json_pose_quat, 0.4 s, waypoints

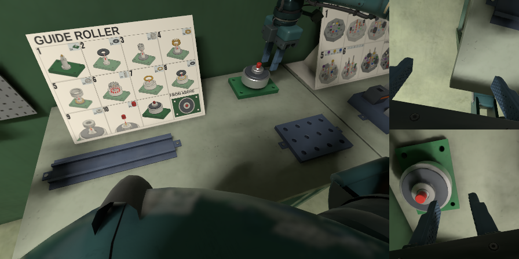R 539 -410 143, 0 -1 -100, -100 0 0, 40. L 300 353 145, 0 0 -100, 0 -100 0, 110. Base. Head -17 52. Camera 102 -22 466, 59 -18 -78, -29 -96 0
{"right": {"position": [0.539, -0.410, 0.143], "rotation": [0.001, 0.706, -0.708, 0.003], "gripper": 0.040}, "left": {"position": [0.300, 0.353, 0.145], "rotation": [0.001, 1.000, 0.000, -0.001], "gripper": 0.110}, "base": [0.000, 0.000, 0.000], "head": [-0.299, 0.901]}

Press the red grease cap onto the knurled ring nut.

{"right": {"position": [0.451, -0.401, 0.151], "rotation": [0.002, 0.706, -0.708, -0.001], "gripper": 0.061}, "left": {"position": [0.299, 0.352, 0.146]}}
